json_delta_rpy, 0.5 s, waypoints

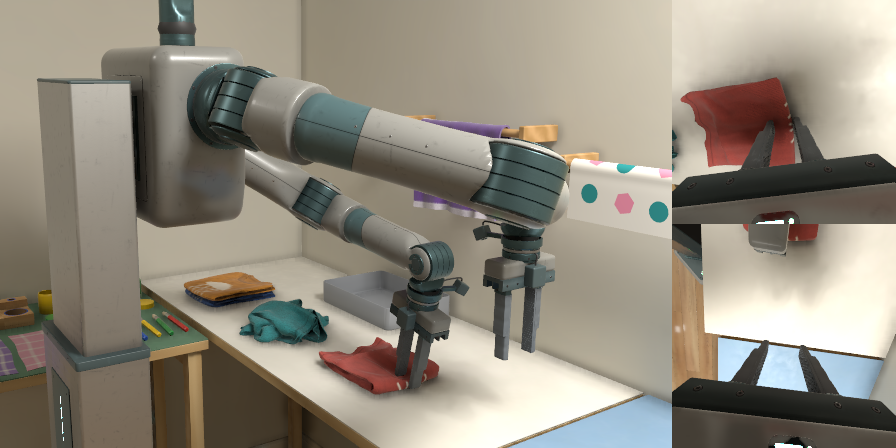R 500 -409 152, 0 0 -100, 100 0 0, 56. L 457 -169 25, 0 22 -97, 0 -97 -22, 36. Base. Camera -459 -1278 631, 54 82 -20, 83 -55 1

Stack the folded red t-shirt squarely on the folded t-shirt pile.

{"right": {"position": {"x": 0.0, "y": -0.4, "z": -0.2}}, "left": {"position": {"x": -0.6, "y": 0.7, "z": -3.0}, "rotation": {"roll": -0.2, "pitch": -0.2, "yaw": -0.2}}, "base": {"forward": 0.0, "left": -0.1, "turn_left": 0.0}}
